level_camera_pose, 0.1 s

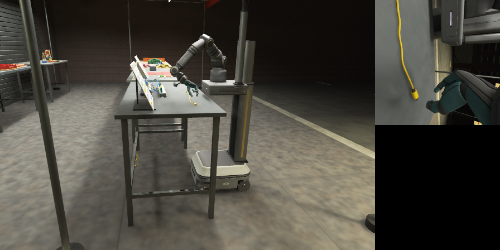R 53 315 1659, 23 77 -60, 94 -1 34, 13, tips 13 21 105, 13 58 105, 5 37 62. Base. Camera 1203, 1 31 95, 100 -2 0
R513579665523577440594499534013t500500500i500500500m500500500 B500500500

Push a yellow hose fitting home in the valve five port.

R515583663524577440593499536013
